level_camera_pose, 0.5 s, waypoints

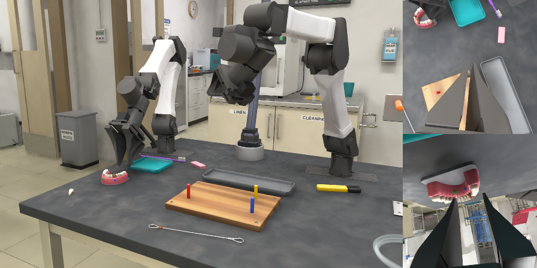R -218 298 904, -25 71 -66, 91 -5 -40, 31. L 25 87 838, -50 72 49, 81 19 55, 6. Camera 348, 0 23 97, 100 0 0
R446575476475571434591495460031 L506522460450572549581519555006

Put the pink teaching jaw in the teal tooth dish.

R445582472471572437591499458031 L506522460450572549581519555003
